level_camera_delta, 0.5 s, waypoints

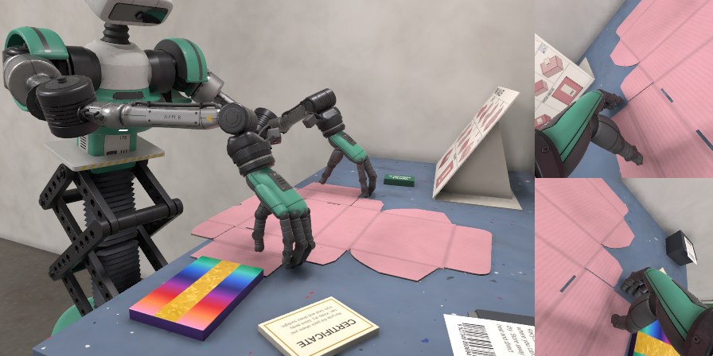R 19 289 634, -17 99 0, 86 15 -48, 50, tips 15 15 124, 20 80 125, 4 80 125, -12 80 122, -27 82 109. L 199 287 1027, -9 99 15, -88 -15 46, 96, tips 15 12 123, 21 -106 124, 3 -108 125, -12 -107 122, -28 -104 102. Base. Camera 1089, 0 25 97, 100 -1 0

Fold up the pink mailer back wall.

R510504547501497502502t500500500i501503500m500500500r500500500 L496502539501497502500m502502502 B500500500
